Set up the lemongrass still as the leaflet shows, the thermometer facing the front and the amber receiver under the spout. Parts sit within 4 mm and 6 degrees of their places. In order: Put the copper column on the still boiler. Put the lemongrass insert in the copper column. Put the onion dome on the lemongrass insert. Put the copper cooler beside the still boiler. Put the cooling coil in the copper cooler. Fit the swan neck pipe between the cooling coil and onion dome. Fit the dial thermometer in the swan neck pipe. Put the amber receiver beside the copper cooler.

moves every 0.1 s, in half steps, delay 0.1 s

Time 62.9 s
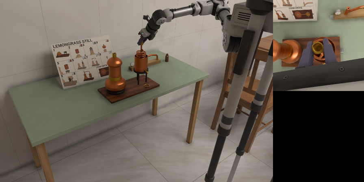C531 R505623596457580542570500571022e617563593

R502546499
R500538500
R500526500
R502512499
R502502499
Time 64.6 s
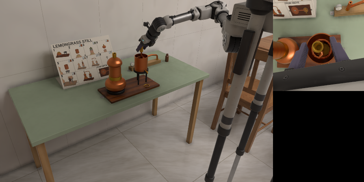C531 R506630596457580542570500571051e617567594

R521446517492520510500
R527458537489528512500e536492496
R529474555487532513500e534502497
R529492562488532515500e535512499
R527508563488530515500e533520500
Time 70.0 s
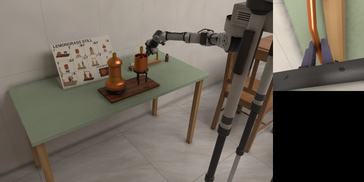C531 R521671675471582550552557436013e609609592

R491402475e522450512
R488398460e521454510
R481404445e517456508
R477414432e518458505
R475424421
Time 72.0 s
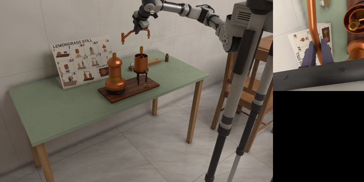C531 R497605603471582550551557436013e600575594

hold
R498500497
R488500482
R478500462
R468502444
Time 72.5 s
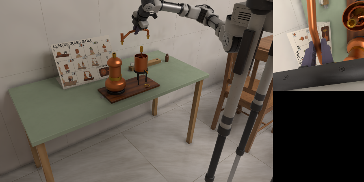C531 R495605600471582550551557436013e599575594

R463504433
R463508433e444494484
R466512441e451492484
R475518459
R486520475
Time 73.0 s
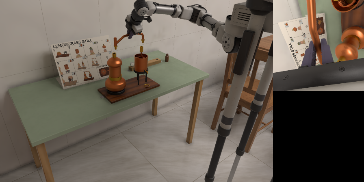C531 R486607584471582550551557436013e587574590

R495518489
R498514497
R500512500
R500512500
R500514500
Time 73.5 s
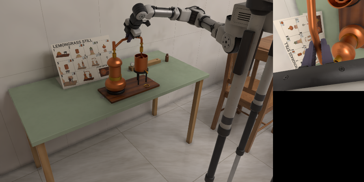C531 R485612582471582550551557436013e584576590

R500518500
R502520499
R500518500
R500512500
hold
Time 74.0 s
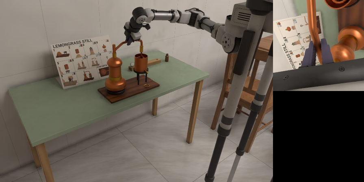C531 R485616582471582550551558436013e584579590

hold
R500504500500500500537
hold
hold
hold
hold
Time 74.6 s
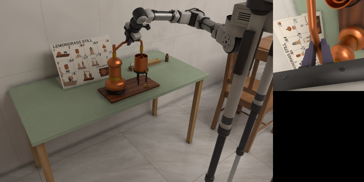C531 R485616582470581551551558436013e584579590

R500500500
hold
hold
R504490495
R511472483
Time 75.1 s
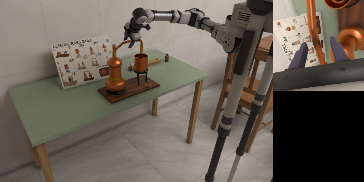C531 R485617582471581550551558436050e584579590

R515452476501496497500
R518438476504490495500e506460498
R519432497506482491500e517456501
R520432530510476489500e531458504
R516444564510472486500e543468508
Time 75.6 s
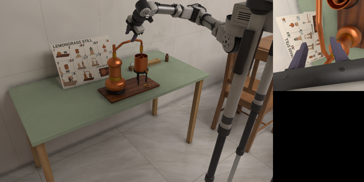C531 R489604578470581550557558441050e586572590

R512464588510470486500e550484510
R510490599510470486500e551500512
R509514602513468487500e548510512
R508534600513468487500e543516510
R508550593513468487500
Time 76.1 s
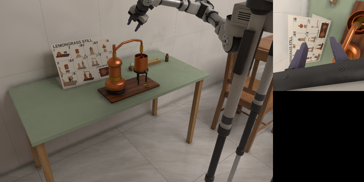C531 R492597600466580549577553466050e598568592

R509562583513468487500
R507572577513468487500
R507580569512468485500
R506584563512468485500e522536505
R507588558511468488500e517532503
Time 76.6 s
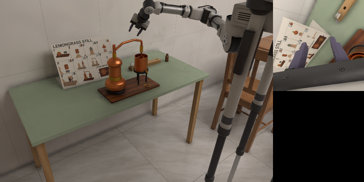C531 R494614622463580547590544496050e606577595

R504590554511468488500e511538502
R505594552512470485500
R503594548512470485500
R502596544513468487500
R501596542513468487500e493536497
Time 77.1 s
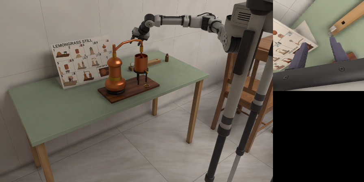C531 R495638637460580544591531526050e608587595

R502594539511470488500e486530497
R500590536511470488500e487534494
R499578532510474489500
R499562524506480491500
R500536514504488495500
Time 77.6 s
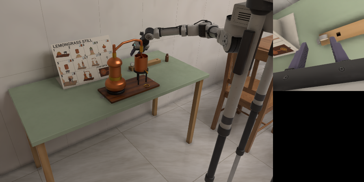C531 R496663647457581541583517553050e605597594

R501516504
R501502502502500499500
hold
hold
R493522504500500500497
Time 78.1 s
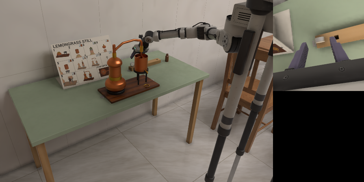C531 R496667649457581540580513558050e603599593

R487546509500500500497
R482558509
R482552509
R486546507
R490538507
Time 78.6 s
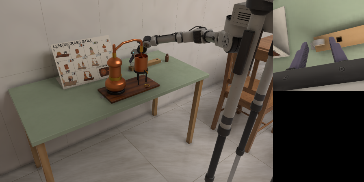C531 R492678651458581540580513558047e597605591

R493522504
hold
hold
hold
R500500500500500500460
R500500500500500500460
R500500500500500500460
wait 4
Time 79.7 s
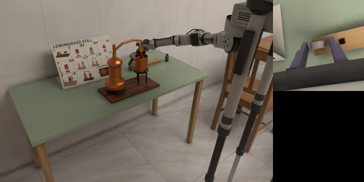C531 R491683652457581540580513558047e593609589

hold
R500500500500500500460
R500500500500500500490
R500496500500500500490
R500482500500500500490e503484505
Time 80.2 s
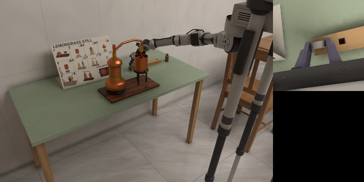C531 R491683652458581540580513558032e593609589

R500464500
R498448497
R493438490
R484424479
R475412466e501450509
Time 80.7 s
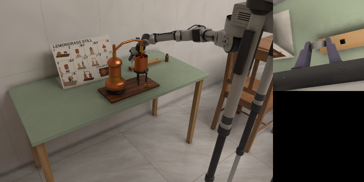C531 R490671650458581541580513558032e596603591

R469406456e497442507
R468406447
R466410441
R467412438
R466414434
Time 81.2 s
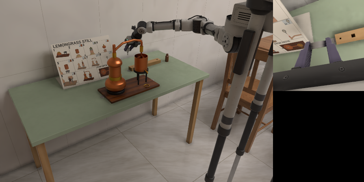C531 R482647637457581541580513558032e595589593

R468418430e482448495
R471420426
R472422425500500500500
R473426422
R472428418
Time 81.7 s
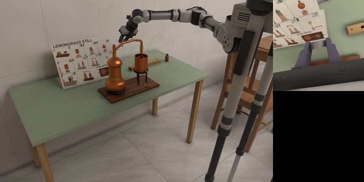C531 R474625618457581541581513558032e590577592

R475432414e474458486
R477436410e472454483
R480438408
R482442407500500500500
R483446408
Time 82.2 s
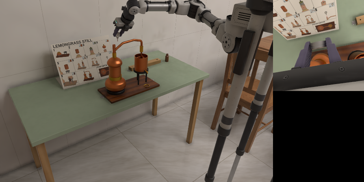C531 R468607594457581541581513558032e583566588

R486452413
R489462428e474468479
R492472448
R495486474
R497496492
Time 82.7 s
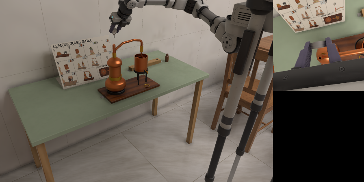C531 R465597576457580541581514558032e576558582

hold
hold
R502502484
R503504467
R501510461
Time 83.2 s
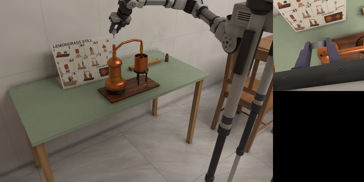C531 R465597573457581541581514558032e575558582

R500514464
R501520476
R501520487
R501518494
R499514498
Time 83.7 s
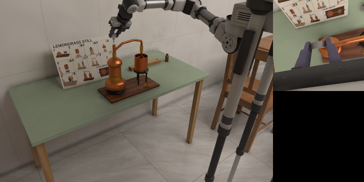C531 R465601567457581541581514558032e573559581

R500514500
R501514502
R501518502
R500520500
R500522500
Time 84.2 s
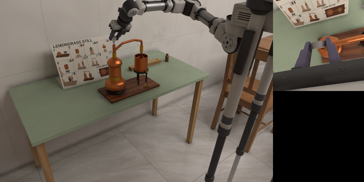C531 R465606567457581541581514558032e572561581

R500520500
R500512500
hold
hold
R500502500500500500523
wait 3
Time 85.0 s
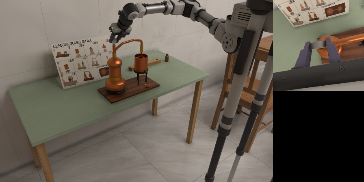C531 R465609567457580541581514558032e572563582

hold
hold
R503490498e501488497
R507474496e505478497
R514460496
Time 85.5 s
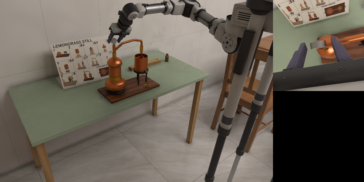C531 R466608567457580541581514558055e572562582

R519452497
R532452512502502499500
R550458539502504499500
R564472561501504497500e570482523
R571486576501504497500
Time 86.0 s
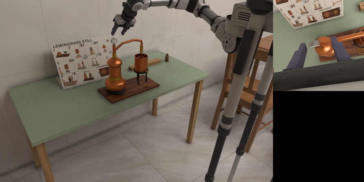C531 R473597569458580542581513557055e579556583

R572500582501506497500
R569512584501506497500
R567520585501504497500e580510520
R567526585502504499500
R566532583503506498500
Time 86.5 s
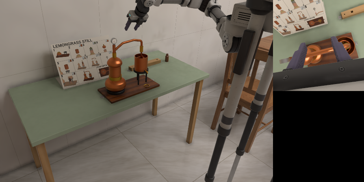C531 R491597591461581544584511553055e601557590

R564540583502506496500
R559544583501504497500e562524507
R560546580501504497500
R560548580502506499500
R557552580502506499500
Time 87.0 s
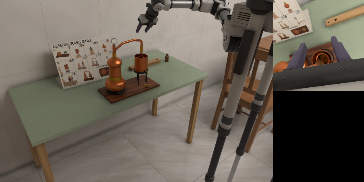C531 R508608613465581547586509550055e619564593

R556554578501506497500e548528500
R555556576501504497500e544524498
R554558575503504498500
R554560575503506498500
R554560575
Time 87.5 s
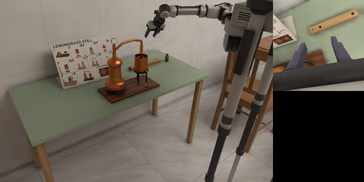C531 R523622633468581549589506546055e631572593

R554562575501504497500
R553564573501506497500
R551564571502506499500e515528497
R554566572502506499500
R554564572503504498500
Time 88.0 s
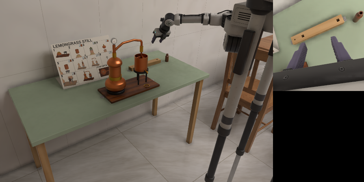C531 R537639653472581551591504542055e638582592

R553564570503504498500
R553564570501504497500
R554562572501506497500
R556562571
R556558571503504498500e490528499
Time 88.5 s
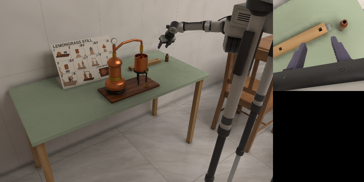C531 R551656672477581553592502538055e639592592

R554554568503506498500
R547542558
R537532543
R523518528502502499500
R510506512
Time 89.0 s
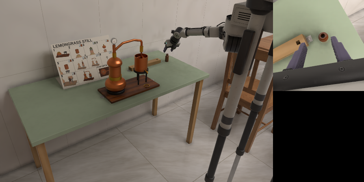C531 R564669688479581555594500535055e636599591

hold
hold
hold
R497520507
R493540512
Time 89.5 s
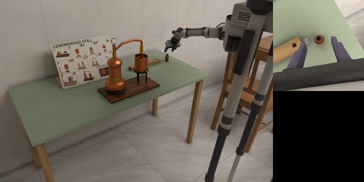C531 R566670690480581556594499535055e635600592

R493552514
R495548515
R496546512
R496544512
R496542512
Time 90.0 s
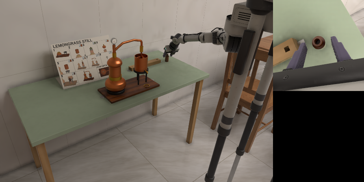C531 R564683693480581556594499535055e628607591

R496534512
R498518508
R498506501
hold
hold
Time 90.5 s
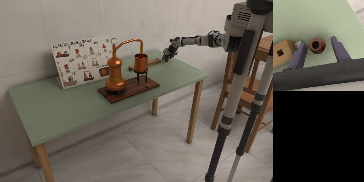C531 R563689695480581556594499535055e621611591

R501500502500500500460
R501500502500500500460
R500500500498500501460
hold
R500500500500500500460
R500500500502500499470
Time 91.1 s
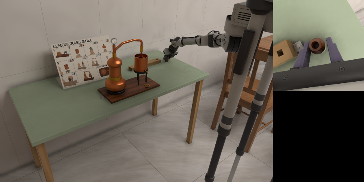C531 R563689695480581555594500535030e621611591

R500496500
R498478494e517482503
R496458483498498501500e535468506
R492448458498494501500
R484450432500490500500
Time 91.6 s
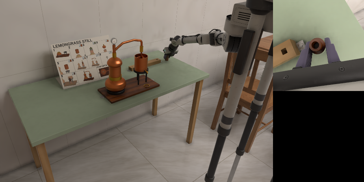C531 R563684694480581556594499535029e625608592

R475456411500488500500
R470464400500486500500
R467474395498486501500
R466480393498486501500
R465486392499488498500e534486490
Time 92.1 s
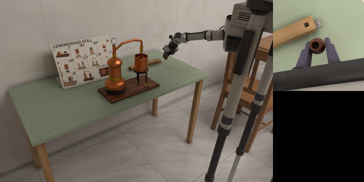C531 R557674671474580553589500545029e643601589

R462492391499488498500
R460498392498486501500
R459502393498486501500
R459506393500486500500
R459510393500488500500
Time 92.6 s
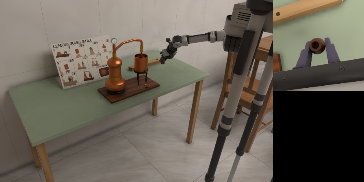C531 R547672642467581549583500555029e650600587

R460512395500488500500
R458514396500486500500
R457518397500486500500
R455520398497488499500
R457522401497488499500
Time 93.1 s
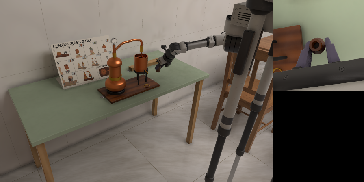C531 R536675614462580546576500565029e647606587

R459522408500488500500
R466518426500490500500
R475514447500494500500e476526499
R487508473
hold
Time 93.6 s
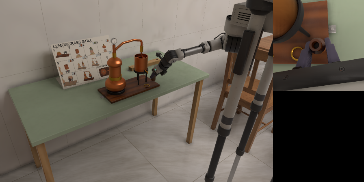C531 R527680593458581541570500571029e638613587

hold
hold
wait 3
R499498503
hold
R500500500
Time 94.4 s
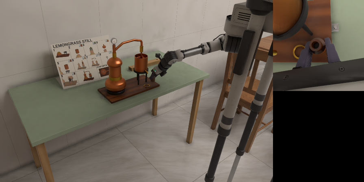C531 R526680592458581541570500571029e638614587

hold
R498500497
R486500485
R470500469
R459502460
R458504458499498498500
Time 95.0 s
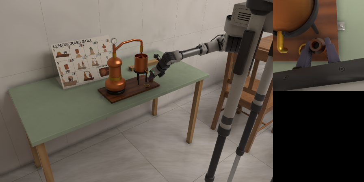C531 R522680587458581541570500571029e634616588

R466508467
R477510476500500500500
R490512488
R497514495
R500514500
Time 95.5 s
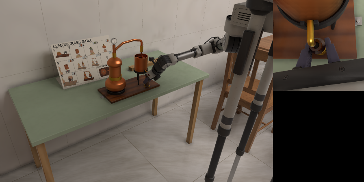C531 R516683581458581541570500572029e624619588

R500514500
hold
hold
R500504500500500500526
hold
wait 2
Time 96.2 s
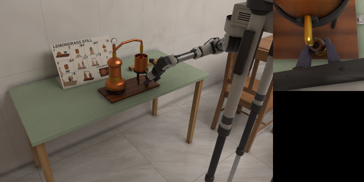C531 R516684581458581541570500572029e624620587

hold
hold
R502496499
R509482492
R518466484
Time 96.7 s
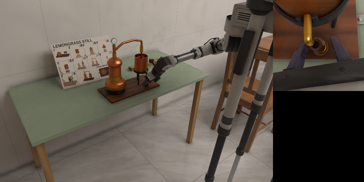C531 R516685581458581541570500572055e624621587

R524454477e520488501
R527446473
R531438468
R535434465
R531442470
